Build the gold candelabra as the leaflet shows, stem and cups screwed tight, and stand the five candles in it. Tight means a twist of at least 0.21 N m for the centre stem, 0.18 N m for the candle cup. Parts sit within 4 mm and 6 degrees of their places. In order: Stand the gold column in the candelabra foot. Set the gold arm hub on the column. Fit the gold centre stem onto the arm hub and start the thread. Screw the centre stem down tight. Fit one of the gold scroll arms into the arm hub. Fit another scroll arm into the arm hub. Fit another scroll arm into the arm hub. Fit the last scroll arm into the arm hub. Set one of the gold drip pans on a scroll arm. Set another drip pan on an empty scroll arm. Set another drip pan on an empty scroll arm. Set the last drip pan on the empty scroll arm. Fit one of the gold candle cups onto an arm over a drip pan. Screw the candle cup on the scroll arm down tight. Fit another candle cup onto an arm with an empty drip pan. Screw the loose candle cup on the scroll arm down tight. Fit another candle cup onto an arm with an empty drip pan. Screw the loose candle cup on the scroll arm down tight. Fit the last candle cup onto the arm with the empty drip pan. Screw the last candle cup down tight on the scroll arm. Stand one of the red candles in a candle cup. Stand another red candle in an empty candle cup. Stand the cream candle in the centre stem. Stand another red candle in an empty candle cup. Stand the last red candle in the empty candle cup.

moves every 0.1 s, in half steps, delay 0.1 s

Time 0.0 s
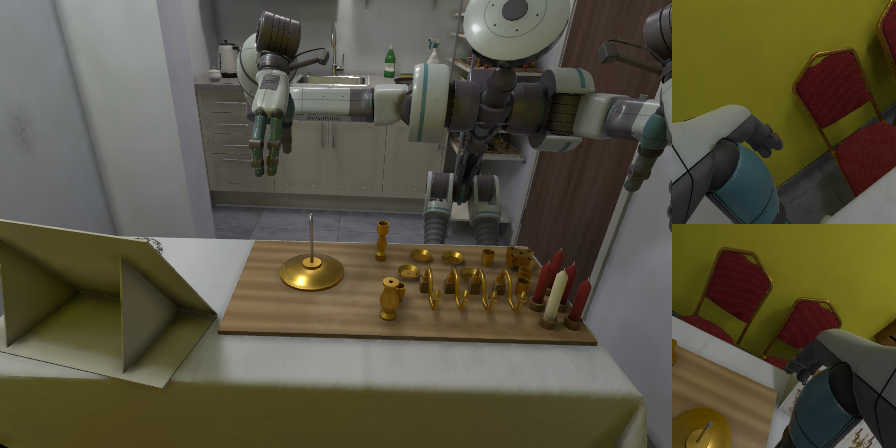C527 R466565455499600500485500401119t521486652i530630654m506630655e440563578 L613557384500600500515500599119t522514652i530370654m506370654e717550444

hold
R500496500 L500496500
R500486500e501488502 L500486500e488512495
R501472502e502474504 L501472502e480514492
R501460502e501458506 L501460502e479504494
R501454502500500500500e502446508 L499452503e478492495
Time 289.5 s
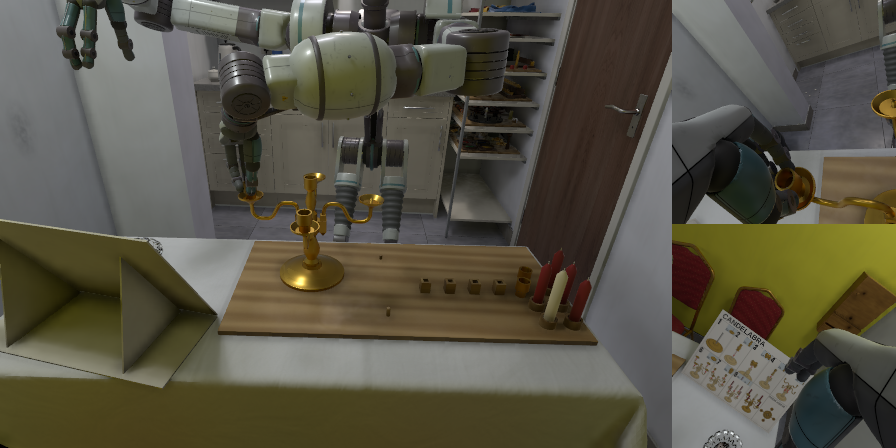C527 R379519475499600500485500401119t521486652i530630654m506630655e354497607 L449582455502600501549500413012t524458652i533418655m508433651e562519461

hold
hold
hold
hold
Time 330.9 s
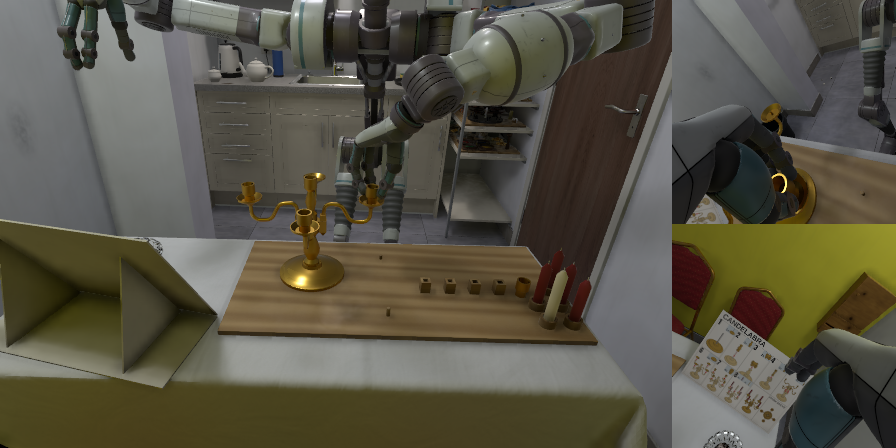C527 R379520474499600500485500401119t521486652i530630654m506630655e354497607 L518582453495600499550502413016t521460653i534428654m509421654e630502473

L496502499497614495500e388510451
L494500499497616495500e391494460
L494502501497614495500e393476468
L494502501495614495500e399470475
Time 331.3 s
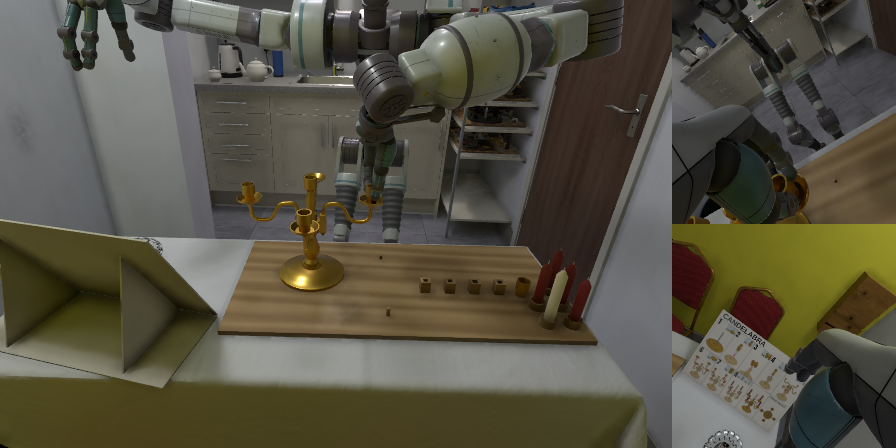C527 R379520475499600500485500401119t521486652i530630654m506630655e354497607 L518582453495600500483499401015t521460653i534428654m509421654e610502465

L494500501494614497500e417468484
L496502501494612497500
L496502501497580495500e454484493
L498500502
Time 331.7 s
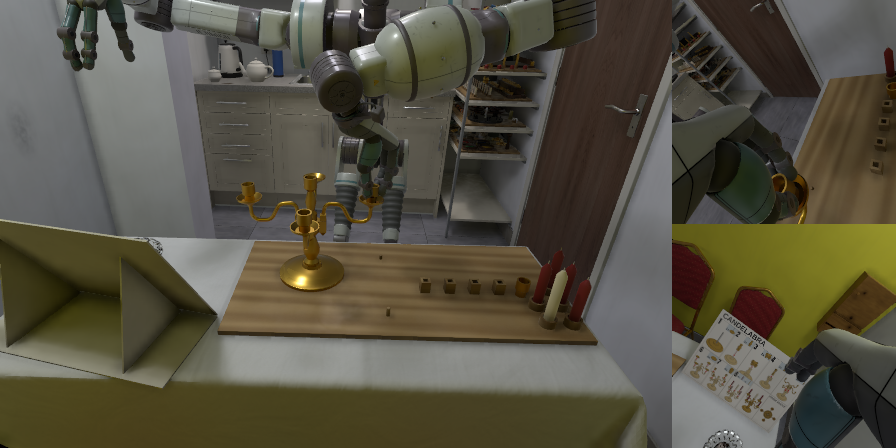C527 R379520475499600500485500401119t521486652i530630654m506630655e354497607 L517582453496600500421497438015t521460653i534428654m509421655e598498463

L498500500498508498500
hold
hold
hold
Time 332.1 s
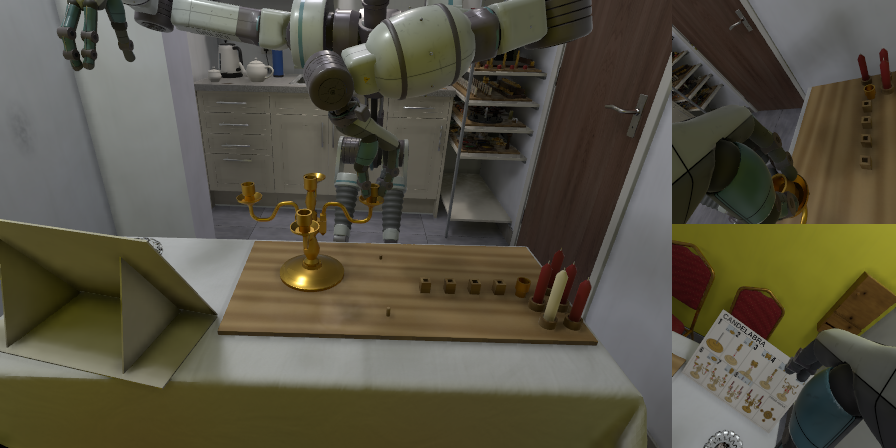C527 R379520475499600500485500401119t521486652i530630654m506630655e354497607 L517582453497600500421497439015t521460653i534428654m509421655e597497463

Lt501484495i498506498m500510496
L500502500500498500500t500497500i500501500m500502500
L502502500500494500500t500501500i500499500m500499500
L500502500500486500500
L500502500500462500500t500500499i500499500m500499500
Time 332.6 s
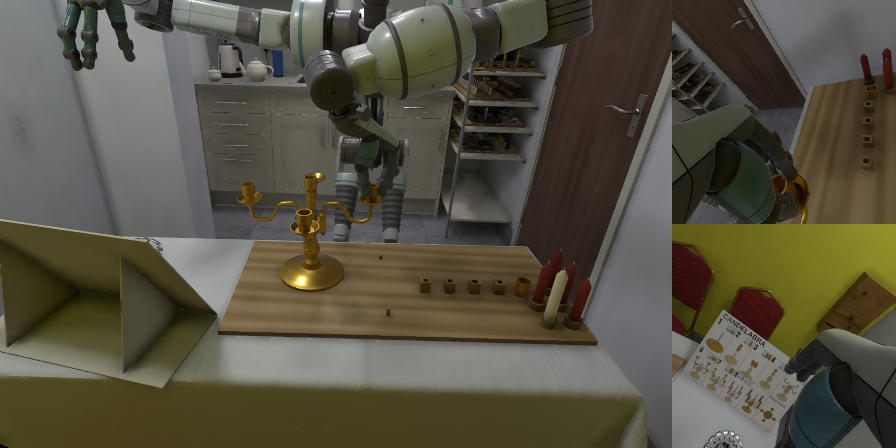C527 R379520475499600500485500401119t521486652i530630654m506630655e354497607 L517582453497600499425497434019t521462653i534426654m509419655e597498463

L500502500502436500500t500500499i500499500e530510504
L502502500504410501500t500504500i500496500m500497500
L502500500504394503500t500505500i500490500m500495499e567512514
L504500501504386503500i499490500e584514520
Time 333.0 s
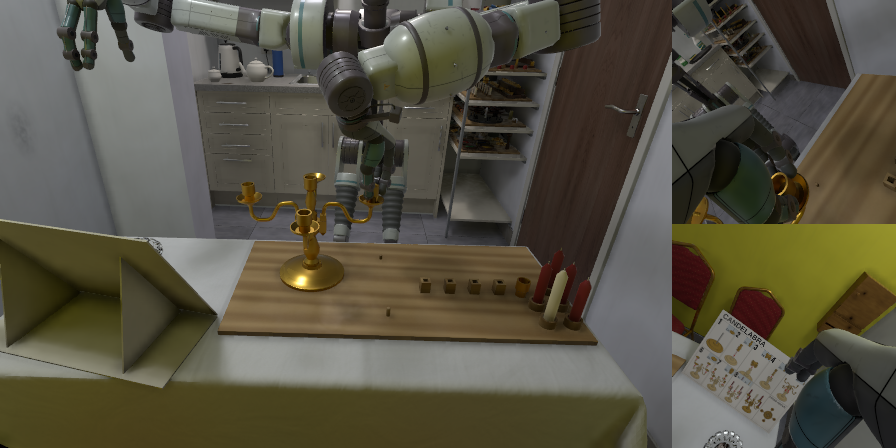C527 R379520475499600500485500401119t521486652i530630654m506630655e354498607 L517582454498600499470498405026t521465653i534421654m509416655e606500464

L504498501504386503500i499494500m500499500e595508528
L504500501505386505500i499499500m500502500e606504538
L504500501503386505500i500502500m500503500
L502498500503386505500e606490550
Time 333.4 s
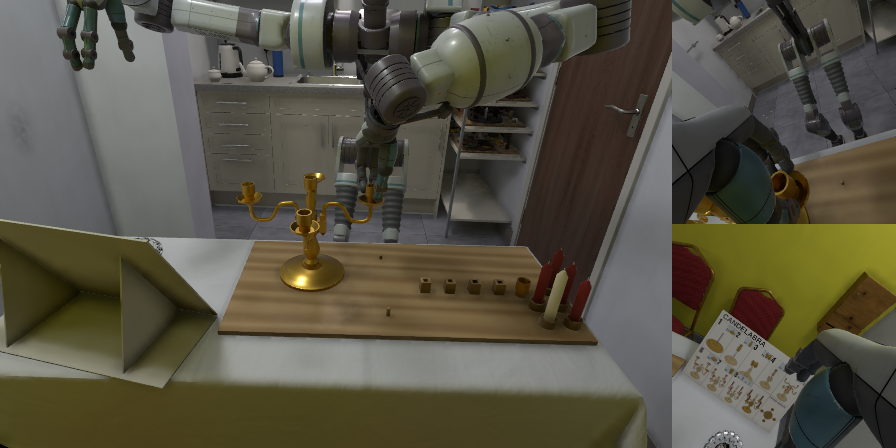C527 R379520475499600500485500401119t521486652i530630654m506630654e354497607 L517582453498600499546500411031t521467653i533416654m509415654e624500471

L502500502503386505500i500501500e603478555
L502498502503392505500
L502496502501400506500e569452550
L499498504501416506500
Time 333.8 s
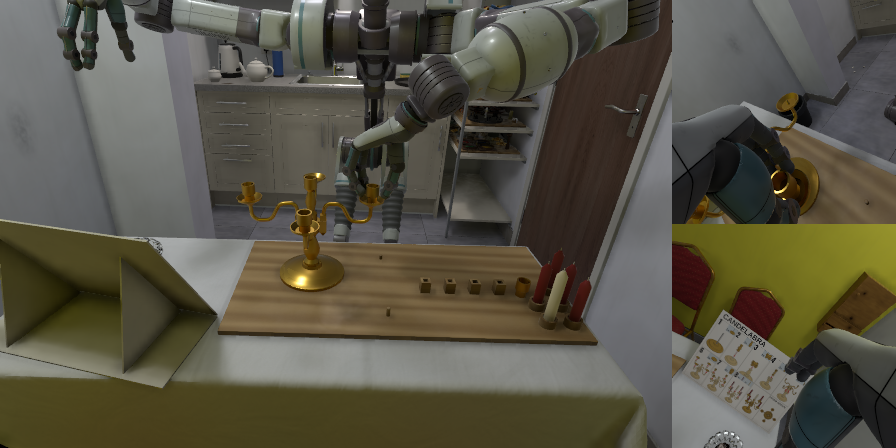C527 R379520475499600500485500401119t521486652i530630654m506630655e354498607 L518582454499600500594501467030t521467653i534417654m509416654e640494480

L500496502499432504500e518428531
L500502502500444502500
L498498500500448502500e473400518
L500498502500452502500
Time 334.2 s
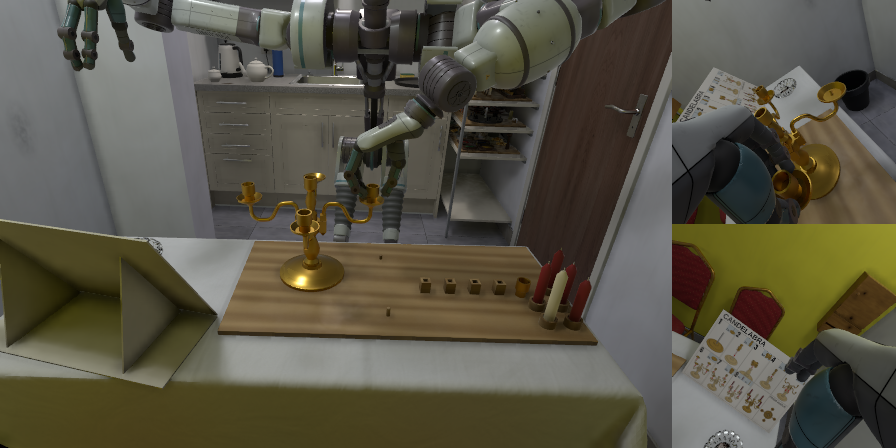C527 R379520475499600500485500401119t521486652i530630654m506630655e354497607 L517582454497600500599503510030t521467653i534417654m509416654e641478485

L502498502500462502500e431376516
L502498502500472500500e434398513
L502500502500476498500e450432509
L500500502500476498500
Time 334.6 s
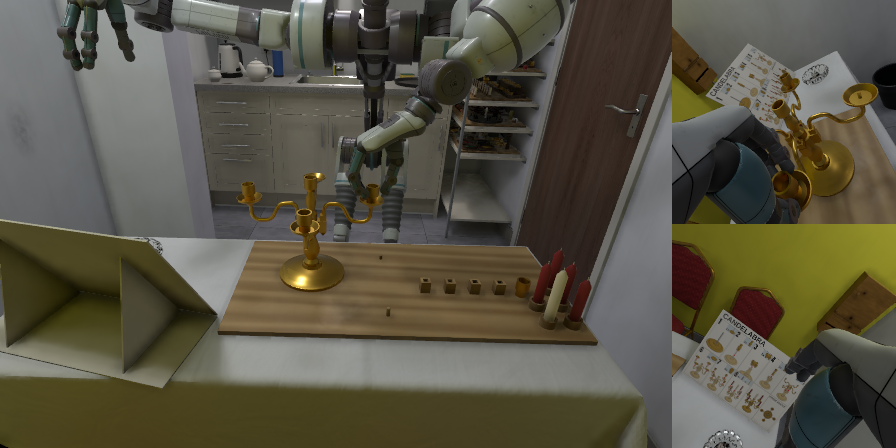C527 R379520475499600500485500401119t521486652i530630654m506630655e354497607 L517582454497600500594503533030t521467653i533417654m509416654e629458488

L499502504500476500500e518522499
L500500500500476500500
L500498500500476500500e551566495
L500498498500476500500
